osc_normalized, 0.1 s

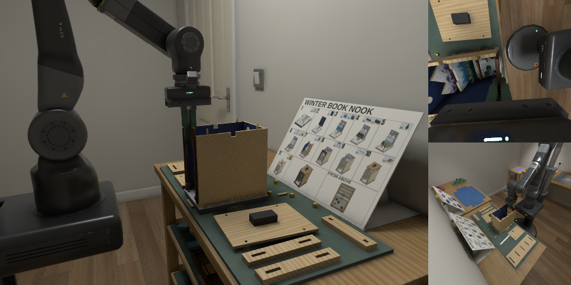R 368 -38 213, 0 0 -100, -100 7 0, 5. Base. Camera 143 -770 377, 36 90 -24, 92 -38 -3

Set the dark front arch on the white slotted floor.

[0.006, -0.002, -0.008, 0.003, -0.005, 0.021, 1.00, 0.000, 0.000, 0.000]
